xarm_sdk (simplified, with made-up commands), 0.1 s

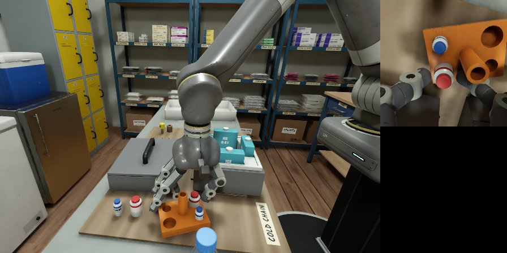R 585 108 56, 0 1 -100, 100 5 0, 35, tips 0 -30 176, 30 102 173, 0 28 178, -30 103 173. Base. Camera 620 499 418, -4 -92 -39, -100 4 2
arm.set_servo_cartesian([584.7, 107.9, 55.9, -179.9, -0.7, 93.1])
arm.set_gripper_position(196)
arm.move_thumb(0.0, -30.2, 175.7)
arm.move_index(30.3, 102.4, 172.7)
arm.move_middle(0.0, 28.3, 178.2)
arm.move_ring(-30.3, 102.5, 172.6)
base.move(0.0, 0.0, 0.0)

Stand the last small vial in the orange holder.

arm.set_servo_cartesian([584.8, 108.0, 68.8, -179.9, -0.7, 93.1])
arm.set_gripper_position(220)
arm.move_thumb(0.0, -32.9, 175.7)
arm.move_index(30.3, 119.2, 161.8)
arm.move_middle(0.0, 29.9, 178.2)
arm.move_ring(-30.3, 120.9, 160.1)
